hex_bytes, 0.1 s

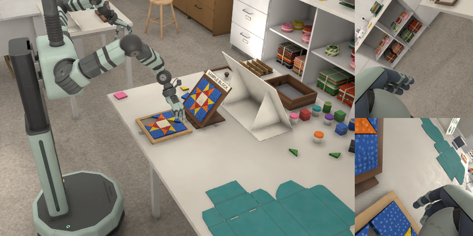R 7 1015 1449, 0 100 1, 57 1 -82, 46, tips 13 -1 105, 12 80 105, 5 37 62, -8 34 55. L -313 879 2085, -1 100 0, -86 -1 -50, 81, tips 13 10 103, 18 -89 104, 3 -89 105, -11 -90 102. Base. Camera 1929, 0 57 82, 100 0 0

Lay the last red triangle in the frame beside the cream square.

81374D7A37F780865C86880082E8007FB7D08008008008008008008007FD8047FF800800800000800800800800800800800800800800800800800800800
